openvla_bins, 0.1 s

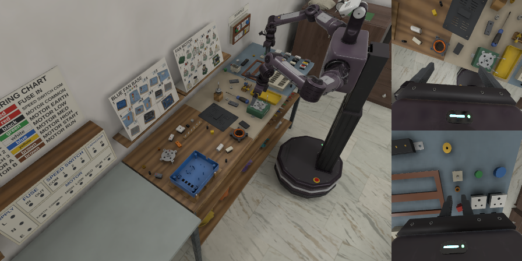R 592 -641 2318, 6 65 76, 61 -62 48, 22. L 353 -198 1674, -13 59 80, 39 -71 58, 110. Base. Camera 1440, -6 -65 -76

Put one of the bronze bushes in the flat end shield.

128 129 129 126 128 128 50 128 128 128 128 128 128 255 128 128 128
